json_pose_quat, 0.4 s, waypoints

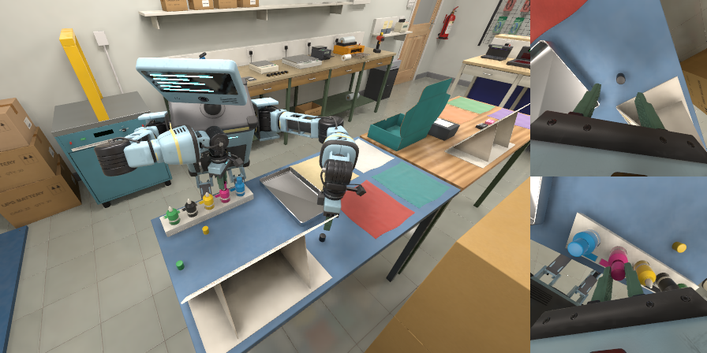R 348 -19 121, 0 -1 -100, 86 -50 0, 22. L 629 298 108, 0 0 -100, 87 -49 0, 60. Base. Camera 1089 -61 740, -75 22 -63, 29 96 -1
{"right": {"position": [0.348, -0.019, 0.121], "rotation": [0.002, 0.867, 0.499, -0.003], "gripper": 0.022}, "left": {"position": [0.629, 0.298, 0.108], "rotation": [0.001, 0.862, 0.507, 0.002], "gripper": 0.060}, "base": [0.000, 0.000, 0.000]}

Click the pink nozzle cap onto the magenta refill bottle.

{"right": {"position": [0.348, -0.019, 0.113], "gripper": 0.000}}
